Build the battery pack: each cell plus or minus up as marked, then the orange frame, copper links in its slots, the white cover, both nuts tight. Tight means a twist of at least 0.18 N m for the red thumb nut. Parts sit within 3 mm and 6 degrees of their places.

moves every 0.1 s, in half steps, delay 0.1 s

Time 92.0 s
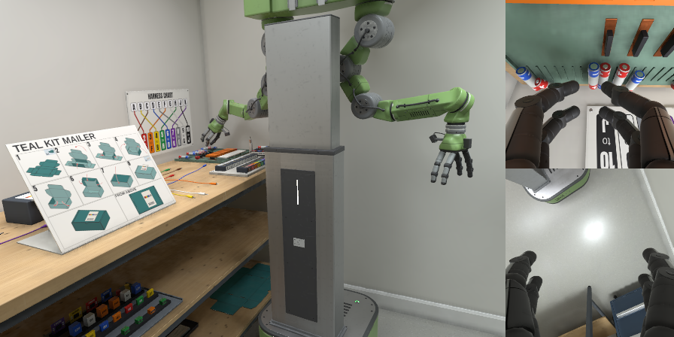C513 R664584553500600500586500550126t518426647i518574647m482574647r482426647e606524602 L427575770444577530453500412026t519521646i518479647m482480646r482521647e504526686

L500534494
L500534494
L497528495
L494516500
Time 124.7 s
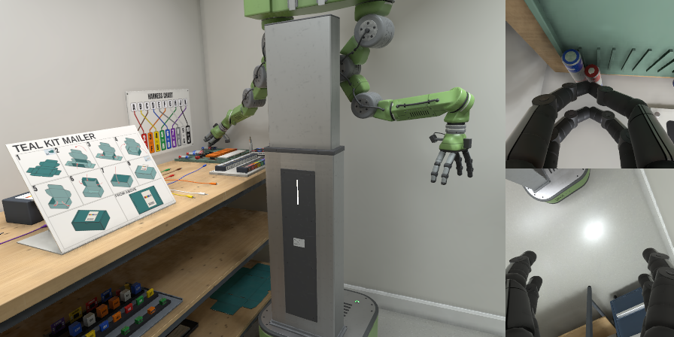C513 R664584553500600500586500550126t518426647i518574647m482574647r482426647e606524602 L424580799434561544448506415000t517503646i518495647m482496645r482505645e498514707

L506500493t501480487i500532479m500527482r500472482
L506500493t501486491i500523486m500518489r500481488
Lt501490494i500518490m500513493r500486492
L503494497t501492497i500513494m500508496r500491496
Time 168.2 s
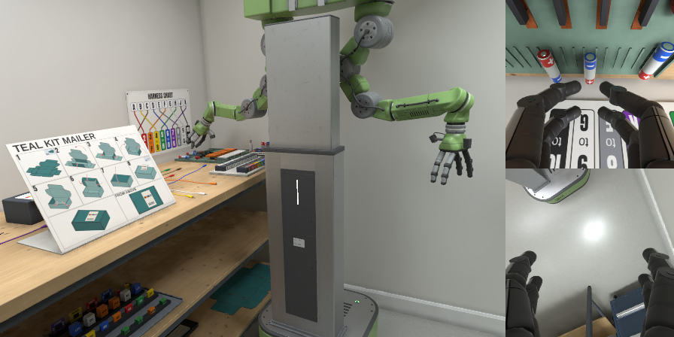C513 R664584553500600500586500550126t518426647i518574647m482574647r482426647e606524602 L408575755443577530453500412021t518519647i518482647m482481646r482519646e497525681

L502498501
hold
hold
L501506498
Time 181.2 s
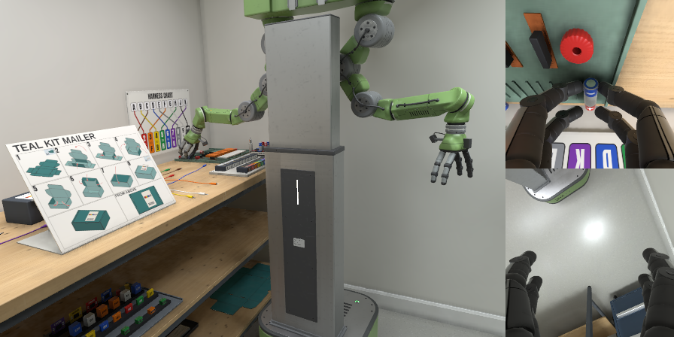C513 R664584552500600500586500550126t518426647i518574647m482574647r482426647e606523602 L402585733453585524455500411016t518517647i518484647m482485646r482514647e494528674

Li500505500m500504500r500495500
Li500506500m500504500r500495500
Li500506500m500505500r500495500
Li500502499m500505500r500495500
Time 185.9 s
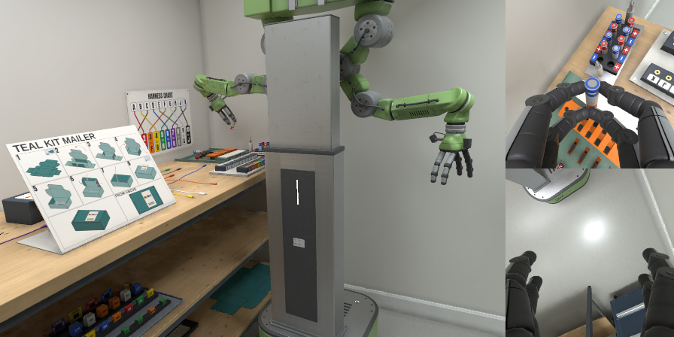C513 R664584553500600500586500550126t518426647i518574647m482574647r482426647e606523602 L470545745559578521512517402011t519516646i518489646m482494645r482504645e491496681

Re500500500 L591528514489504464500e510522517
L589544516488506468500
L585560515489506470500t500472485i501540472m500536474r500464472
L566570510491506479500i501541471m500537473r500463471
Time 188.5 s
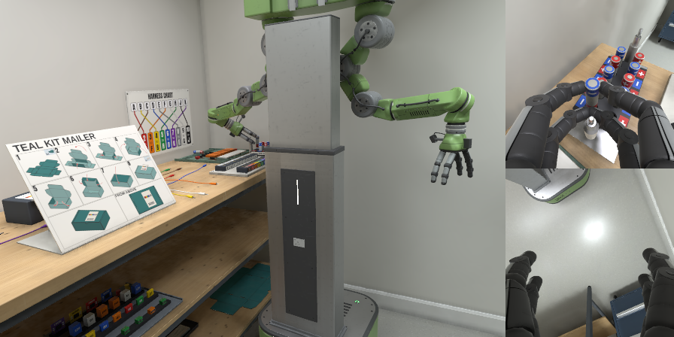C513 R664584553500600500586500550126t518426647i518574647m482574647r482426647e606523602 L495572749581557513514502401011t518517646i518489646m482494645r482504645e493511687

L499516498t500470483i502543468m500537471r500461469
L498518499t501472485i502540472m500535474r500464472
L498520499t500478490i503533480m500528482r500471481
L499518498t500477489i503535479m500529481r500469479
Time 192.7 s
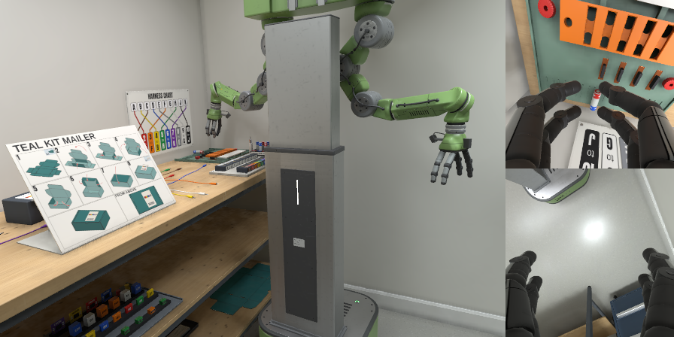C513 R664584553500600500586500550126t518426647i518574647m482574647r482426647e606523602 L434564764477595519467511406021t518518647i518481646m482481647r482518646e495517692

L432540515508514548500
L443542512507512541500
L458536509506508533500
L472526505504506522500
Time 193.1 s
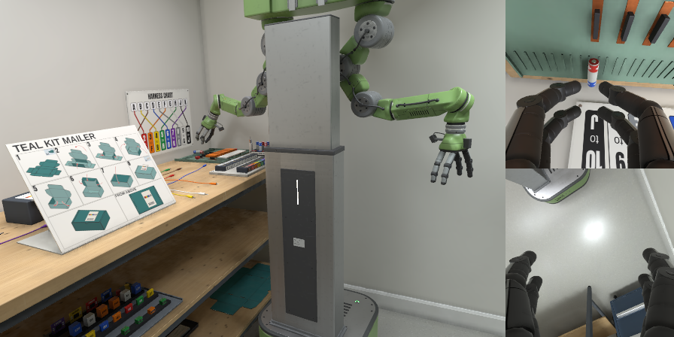C513 R664584553500600500586500550126t518426647i518574647m482574647r482426647e606523602 L418573768448581527456502410021t518518647i518481646m482481647r482518646e497524690

L485516502503504513500
hold
L501502498501500502500
hold
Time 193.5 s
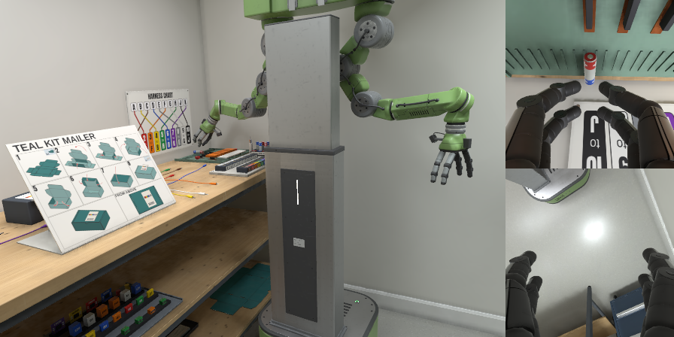C513 R664584553500600500586500550126t518426647i518574647m482574647r482426647e606523602 L416575769444578529454500411021t518518647i518481646m482481647r482518646e497525690

hold
L502506499
L502516499
L503528497
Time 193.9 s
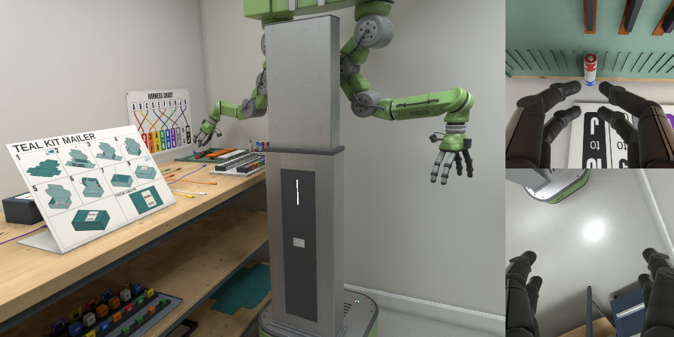C513 R664584553500600500586500550126t518426647i518574647m482574647r482426647e606523602 L416577769444578529454500411021t518518647i518481646m482481647r482518646e497525690

L503534497500498500500
L502532499
L502522499
L503516497
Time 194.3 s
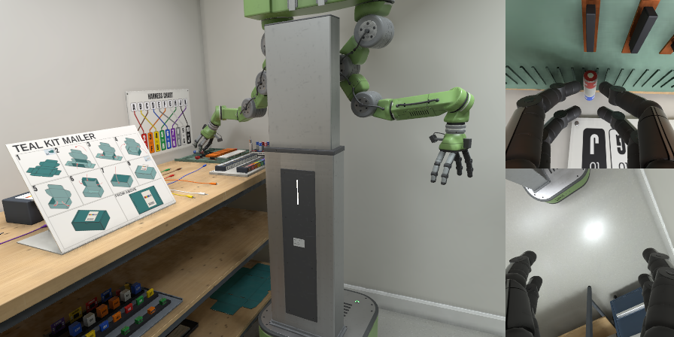C513 R664584553500600500586500550126t518426647i518574647m482574647r482426647e606523602 L416584769444578528455500411021t518518647i518481646m482481647r482518646e497525690

L501508498
hold
Lt501501500
Lt501496500i500502500m500503500r500497500
Lt500494500i500504500m500505500r500495500
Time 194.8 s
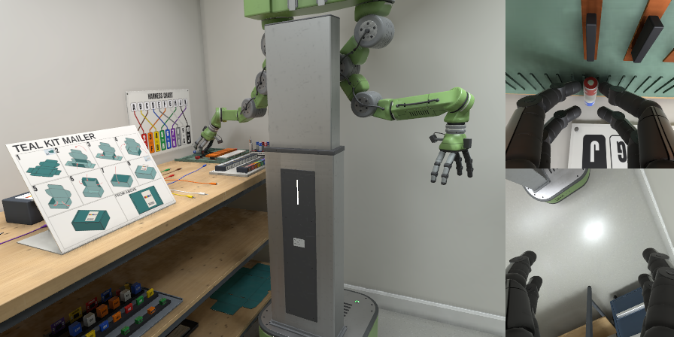C513 R664584553500600500586500550126t518426647i518574647m482574647r482426647e606523602 L416585769444578528455500411020t518518647i518482646m482481647r482518646e497525690

Li500504500m500505500
Lt500499499i500504500m500505500r500495500
Lt500500499i500499500m500505500r500495500
Lm500505500r500495500
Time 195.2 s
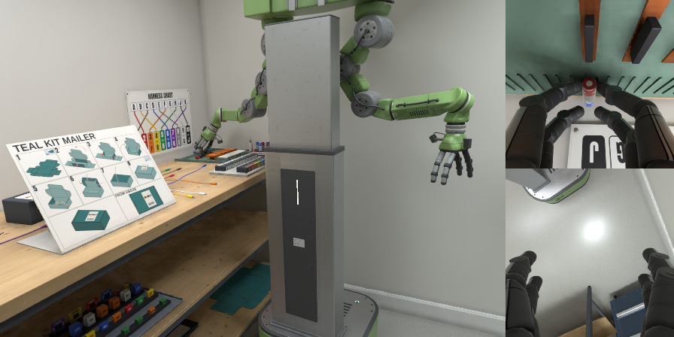C513 R664584553500600500586500550126t518426647i518574647m482574647r482426647e606523602 L416585769444578528455500411015t518515647i518483647m482486647r482514647e497525690

Lm500505500r500495500
Lm500506500r500495500
Lm500506500r500495500
Lt500494498i500508498m500507497r500493497
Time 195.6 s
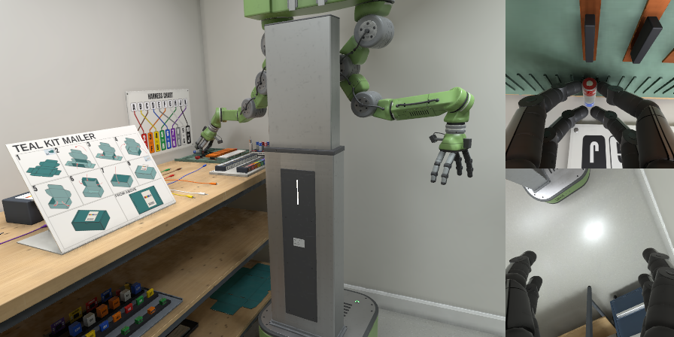C513 R664584553500600500586500550126t518426647i518574647m482574647r482426647e606523602 L416585769444578528455500411016t518515647i518483647m482492647r482508647e497525690

Lt500486494i500519492m500517490r500483490
Lt500485493i500522490m500520488r500480488
Lt500484493i500522490m500520488r500480489
L501494498i500522490m500520488r500480489
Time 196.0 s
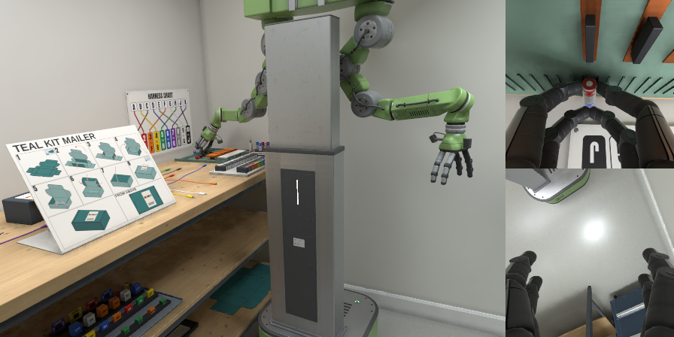C513 R664584553500600500586500550126t518426647i518574647m482574647r482426647e606523602 L416585769444578528455500411012t518513646i518485646m482495646r482505645e497525690

L501488498t500484493i500523490m500521488r500479489
L501478498t500483493i500524489m500522488r500478488
L502472499t500483492i500525488m500523487r500477487
L502476499t500482491i500526487m500523486
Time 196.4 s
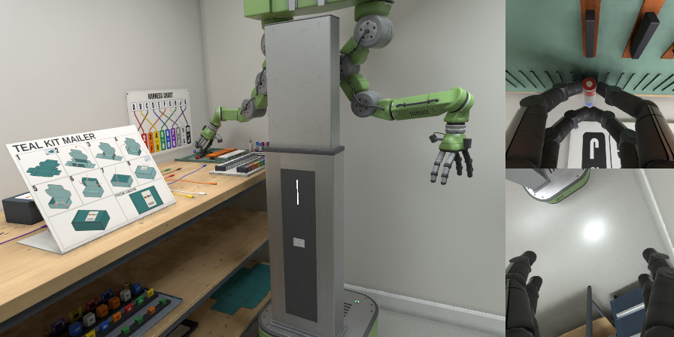C513 R664584553500600500586500550126t518426647i518574647m482574647r482426647e606523602 L416583769444578528455500411012t518513646i518485646m482495645r482505645e497525690

L501486496i500527487m500524485r500476485
L501490498t500481491m500525485r500475485
Li500529485m500526484r500474484
Lt500480490
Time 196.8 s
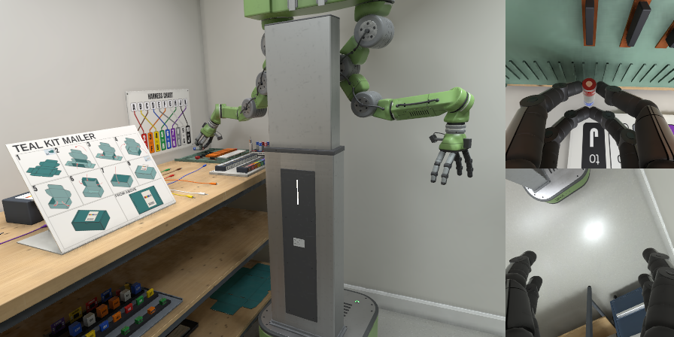C513 R664584553500600500586500550126t518426647i518574647m482574647r482426647e606523602 L416580769444578528455500411012t518513646i518485646m482495645r482505645e497525690

L501498498i500530485m500527483r500473483
L503496497t500479489i500531484m500528482r500472482
L508486494501498496500t500478489i500532483m500529481r500471481
L517476492503494490500t500477488i500533482m500530480
L524464488502492486500r500470480
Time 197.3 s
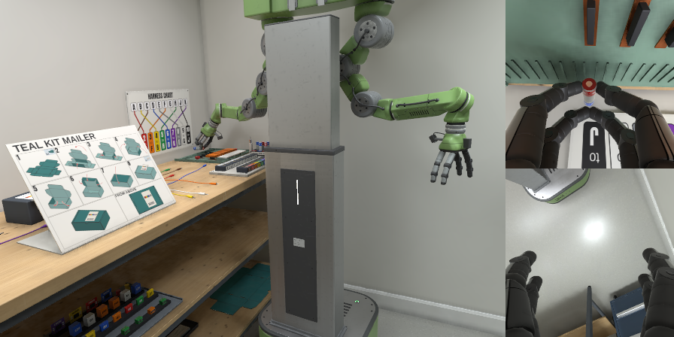C513 R664584553500600500586500550126t518426647i518574647m482574647r482426647e606523602 L417579769445578528456501410012t518513646i518485646m482495645r482505645e498525689

L531456486503490482500t500476487i500534481m500531479r500469479
L535452485504486478500t500474485i500538477m500534475r500466475
L538454481504484476500t500471483i500541474m500538471r500463472
L541454480503484474500t500470482i500542472m500538470r500462470e498494499
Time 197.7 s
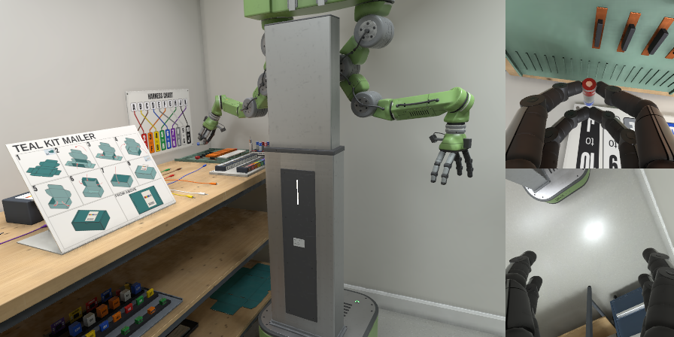C513 R664584553500600500586500550126t518426647i518574647m482574647r482426647e606523602 L424569766454585526465509407011t518512646i518485646m482495645r482505645e499524688

L545456479504482470500r500462471e496492499
L557456474506480464500m500538470e495488497
Re500508500 L566456470505476458500
L574462464505472450500
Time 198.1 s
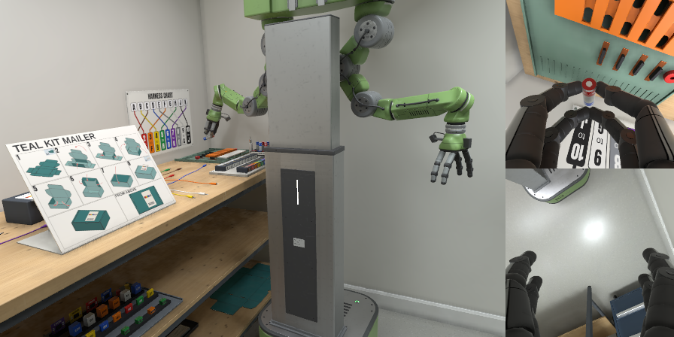C513 R664584553500600500586500550126t518426647i518574647m482574647r482426647e606522602 L434561762469592524479518404011t518512646i518485646m482495645r482505645e499523687

L581466462506468446500
L583468460506468446500
L586470459507468444500
L586474459507468444500
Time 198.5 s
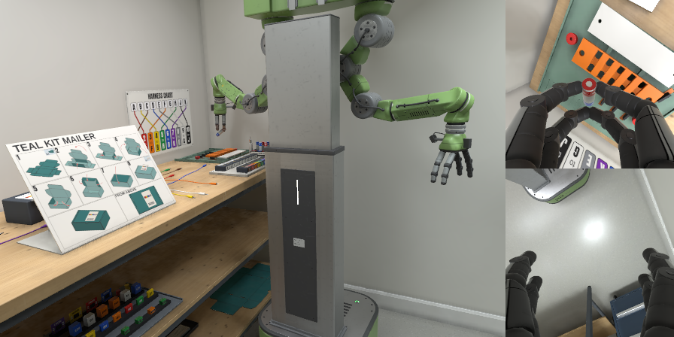C513 R664584553500600500586500550126t518426647i518574647m482574647r482426647e606524602 L452554754498597526509526404011t518512646i518485646m482495645r482505645e499519683

L586478459507466444500
L588484459507466444500
L587494461509468444500
L583510462508470446500
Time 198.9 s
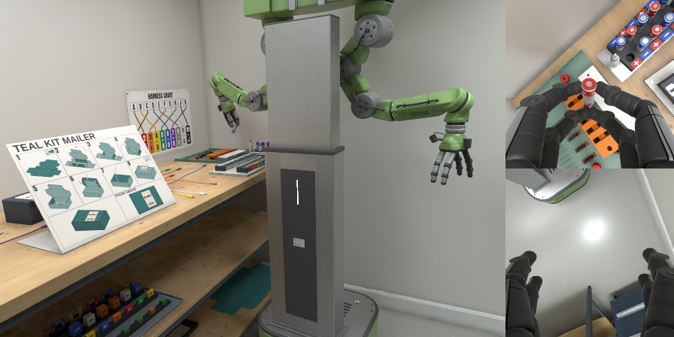C513 R664584553500600500586500550126t518426647i518574647m482574647r482426647e606524602 L471549746528589535542521412011t518512646i518485646m482495645r482505645e505516672

L578524463508472448500e549522443
L569536469506476456500e547528450
L552546477505480466500
L533556484502488476500
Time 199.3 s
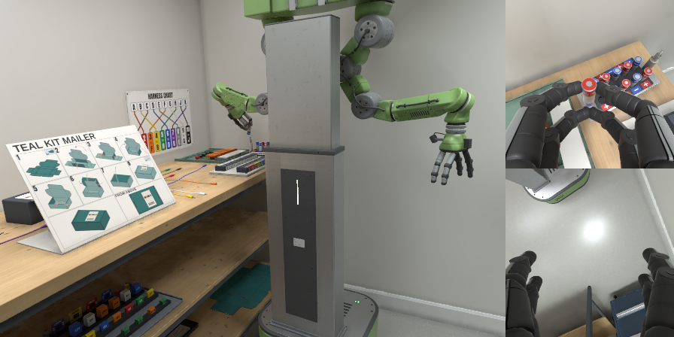C513 R664584552500600500586500550126t518426647i518574647m482574647r482426647e606524602 L488553739549573548565507424011t518512646i518485646m482495645r482505645e515521660

L519562491502494486500
L509558496
L502552499
L500538500500500500500
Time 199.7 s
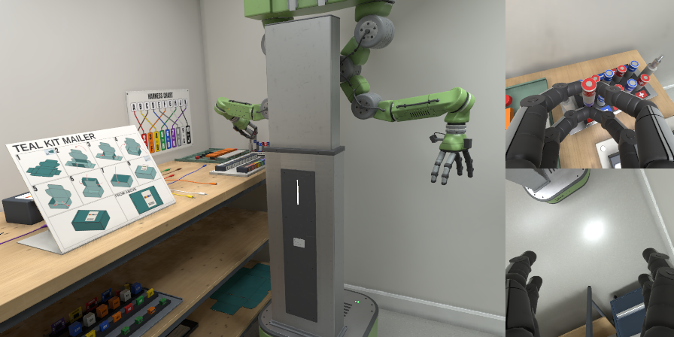C513 R664584553500600500586500550126t518426647i518574647m482574647r482426647e606524602 L493567737554566553570500428011t518512646i518485646m482495645r482505645e520526656

L501524498
L501512498
hold
hold
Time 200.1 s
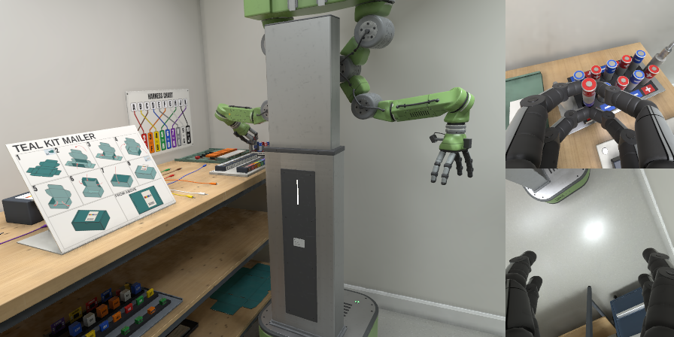C513 R664584553500600500586500550126t518426647i518574647m482574647r482426647e606524602 L493571737554566553570500428011t518512646i518485646m482495645r482505645e520527656

L500500500
L500504500502498501500
L500508500502498499500
L500512500502500499500
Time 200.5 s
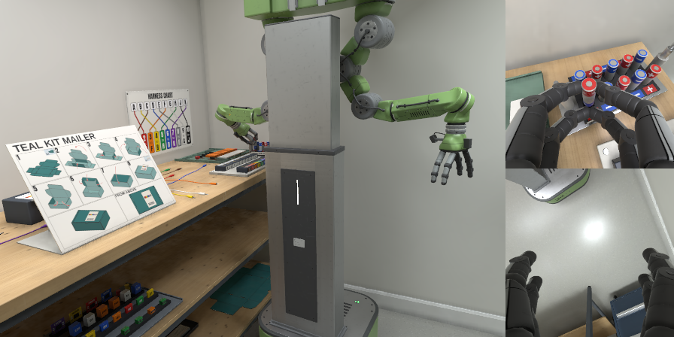C513 R664584553500600500586500550126t518426647i518574647m482574647r482426647e606524602 L493572737554565554570500429011t518512646i518485646m482495645r482505645e520527656

L498514499
L498516499
L501520498
L502520499
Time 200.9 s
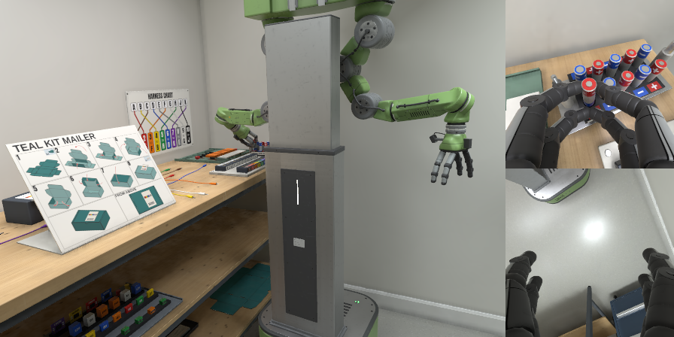C513 R664584553500600500586500550126t518426647i518574647m482574647r482426647e606524602 L493576737554565554570501429011t518512646i518485646m482495645r482505645e520528656

L500514500
L500510500
hold
hold
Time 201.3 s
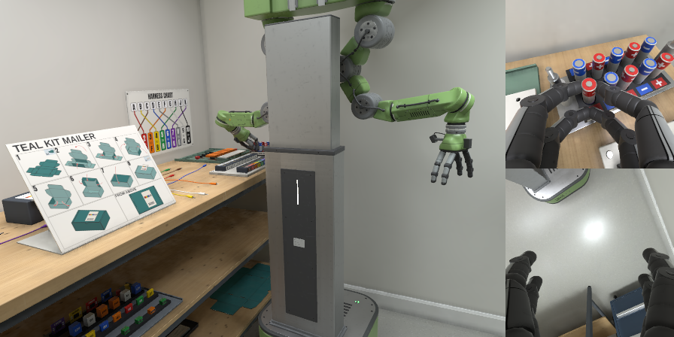C513 R664584553500600500586500550126t518426647i518574647m482574647r482426647e606524602 L493579737554565554570501429011t518512646i518485646m482495645r482505645e520529657

hold
Lt500484493i500524489m500522488r500478488
Lt500501500i500501500m500501500r500499500
Li500499500m500499500r500501500
Lt500501500i500499500m500499500r500501500
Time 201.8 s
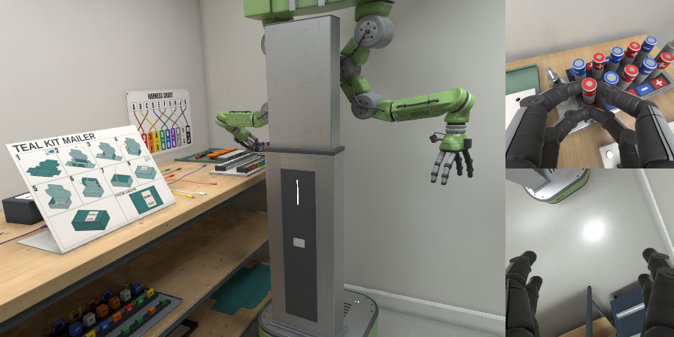C513 R664584552500600500586500550126t518426647i518574647m482574647r482426647e606524602 L493579737554565554570501429014t518514646i518484646m482494646r482506646e520529656

Lt500501499i500499499m500499499r500501499
Lt500502499i500498499m500498499r500502499
Lt500506500i500494500m500490500r500510500
Lm500489501r500511501
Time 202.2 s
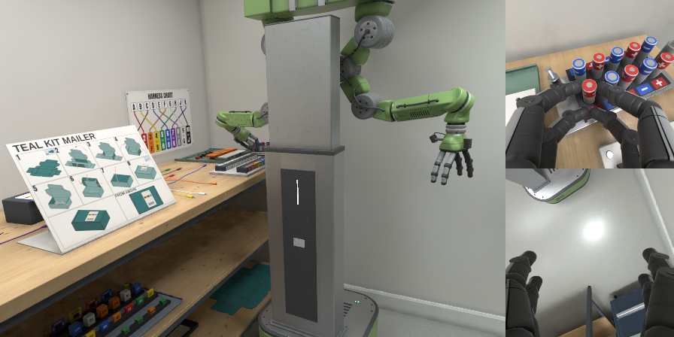C513 R664584553500600500586500550126t518426647i518574647m482574647r482426647e606524602 L493579737554565554570501429020t518517646i518481646m482491645r482509645e520529656

Li500497501
Lt500504501i500500501m500495501r500505501
L502494499t500507501i500497501m500495500r500505500
L502484501t500508501r500504500
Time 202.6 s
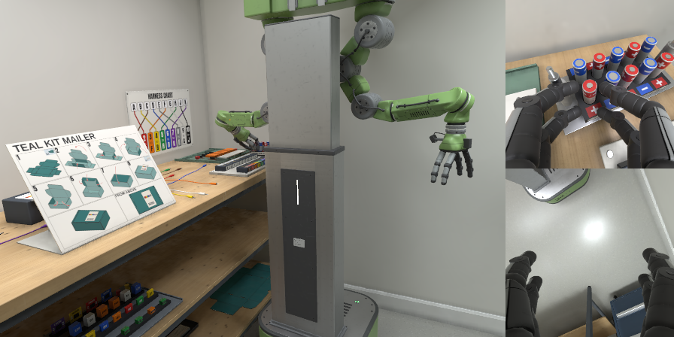C513 R664584553500600500586500550126t518426647i518574647m482574647r482426647e606524602 L493578737554565554570501429025t518519646i518479647m482481647r482519646e520529656

L496464501498500501500t500513501i500493500m500493500r500507500
L484440504493498504500t501519501i500486500m500489500r500511500
L471428509487494511500t500507500i500489500m500494500r500506500
L455430513479490515500t500505500i500488500m500491500r500509500
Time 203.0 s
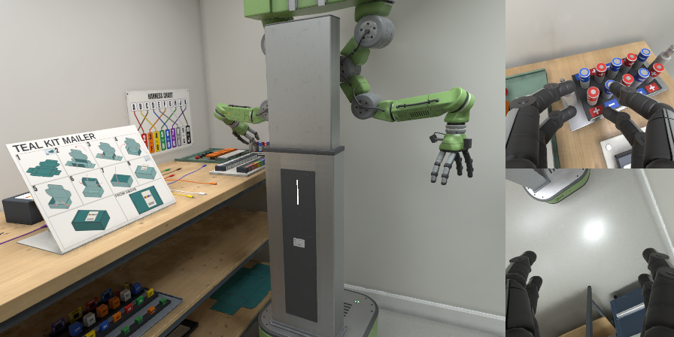C513 R664584552500600500586500550126t518426647i518574647m482574647r482426647e606524602 L490567738550570552572500431050t519536647i518470646m482472647r482528646e518525658

L444442516474488518500t500506500i500488500m500489500r500511500
L439462519472488519500t500506500i500492500m500489500r500511500
L437480518470488521500t500503500i500496500
L437492518469488523500
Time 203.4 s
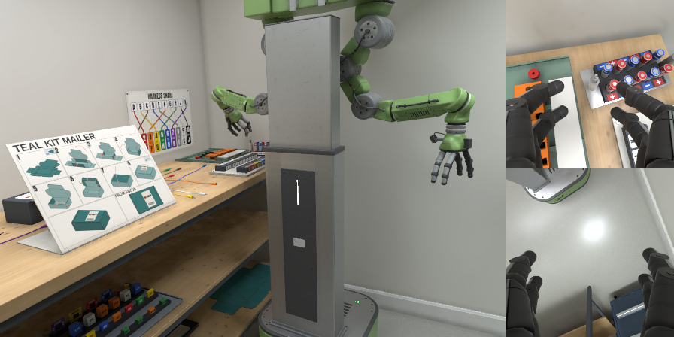C513 R664584552500600500586500550126t518426647i518574647m482574647r482426647e606524602 L478559741537583541577497437064t518540647i518460646m482462647r482538646e513520663

L440500517471488523500
L440504517471488521500
L440512517471486521500
L440522517471486523500
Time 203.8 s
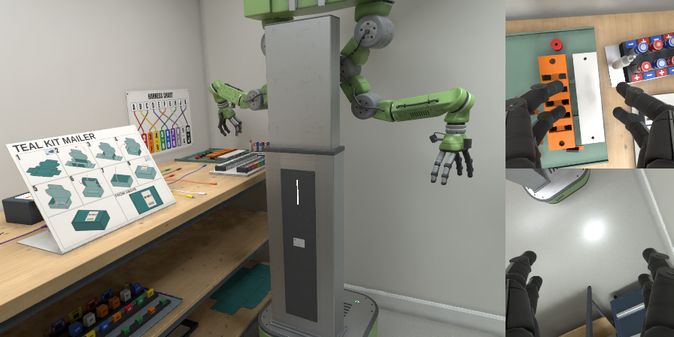C513 R664584553500600500586500550126t518426647i518574647m482574647r482426647e606524602 L464560744520595524583496445064t518540647i518460646m482460647r482540646e504515674

L441540517473488522500
L446558516476490520500
L458560511481492518500
L473548507486494513500
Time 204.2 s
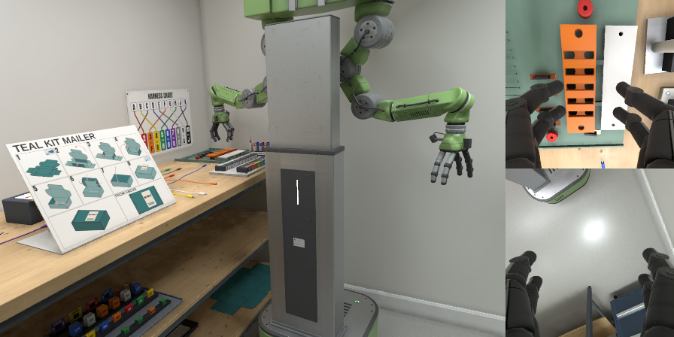C513 R664584553500600500586500550126t518426647i518574647m482574647r482426647e606524602 L450571748503600503589499453064t518540647i518460646m482460647r482540646e497514687

L485530502
L494512498499500504500
L501502496
hold
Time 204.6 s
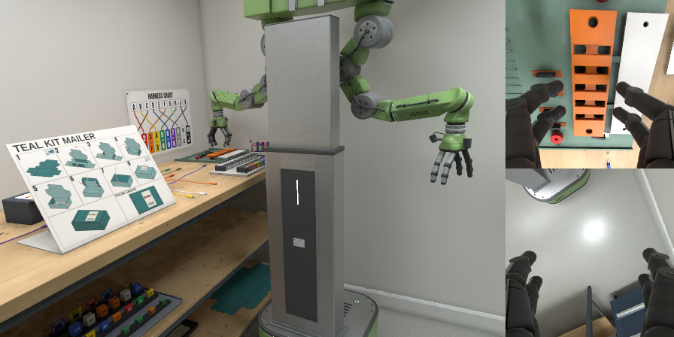C513 R664584553500600500586500550126t518426647i518574647m482574647r482426647e606524602 L448576748500600500589500454064t518540647i518460646m482460647r482540646e496514688

hold
hold
L500508500
L500518500
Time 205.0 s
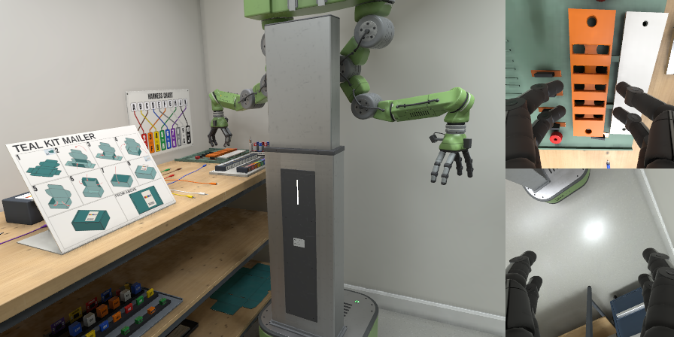C513 R664584553500600500586500550126t518426647i518574647m482574647r482426647e606524602 L448576748500600500589500454064t518540647i518460646m482460647r482540646e496514688

L501528498
L501534498
L501532498
L501524498
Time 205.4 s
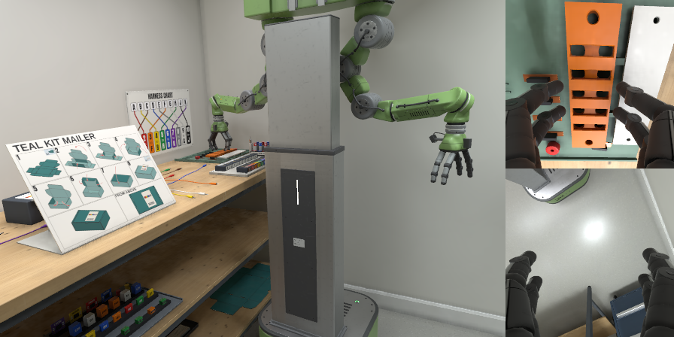C513 R664584553500600500586500550126t518426647i518574647m482574647r482426647e606524602 L448583748500600500589500454064t518540647i518460646m482460647r482540646e496516689

L501516498
L501510498
hold
hold
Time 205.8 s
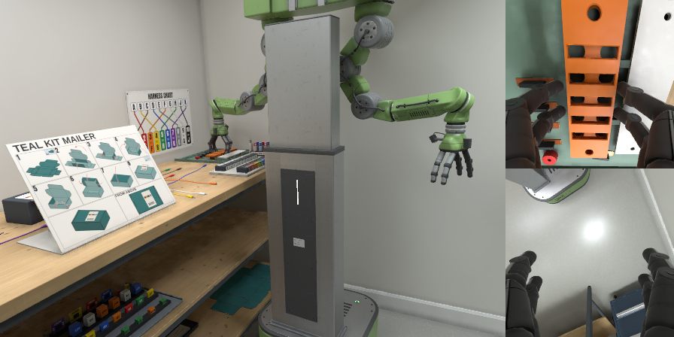C513 R664584553500600500586500550126t518426647i518574647m482574647r482426647e606524602 L448586748500600500589500454064t518540647i518460646m482460647r482540646e496517689

Lt500497500i500503500m500503500r500497500
Lt500495500i500505500m500505500r500495500
Lt500495500
Lt500495500i500505500m500505500r500495500
Lt500494499i500508499m500509499r500492499
Lt500481495i500527493m500527493r500473493
